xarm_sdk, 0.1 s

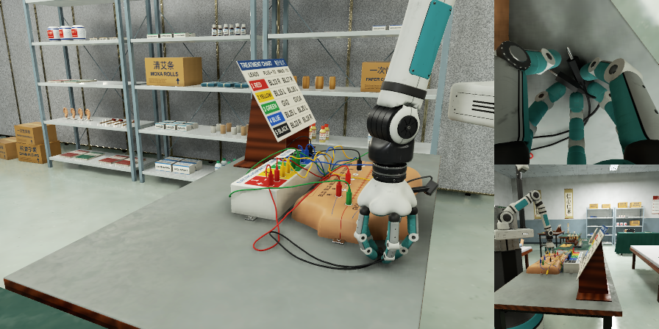R 69 426 19, 1 -2 -100, -56 83 -2, 39, tips 0 -41 146, 20 -6 146, 13 18 147, -12 17 147, -21 -7 147. Base. Camera -521 894 395, 92 -30 -27, -31 -95 -1
arm.set_servo_cartesian([68.6, 425.6, 18.7, -178.8, 0.0, -145.8])
arm.set_gripper_position(212)
arm.move_thumb(0.0, -40.7, 146.5)
arm.move_index(19.5, -6.2, 146.5)
arm.move_middle(12.6, 17.7, 147.3)
arm.move_ring(-12.4, 16.8, 146.8)
arm.move_little(-20.7, -6.9, 146.7)
base.move(0.0, 0.0, 0.0)

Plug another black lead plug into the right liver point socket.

arm.set_servo_cartesian([68.6, 425.5, 15.0, -178.9, 0.1, -145.8])
arm.set_gripper_position(207)
arm.move_thumb(0.0, -40.4, 146.5)
arm.move_index(19.6, -6.2, 146.4)
arm.move_middle(12.2, 17.4, 147.2)
arm.move_ring(-13.0, 17.5, 146.5)
arm.move_little(-20.3, -6.9, 146.7)
base.move(-0.1, 0.2, 0.0)
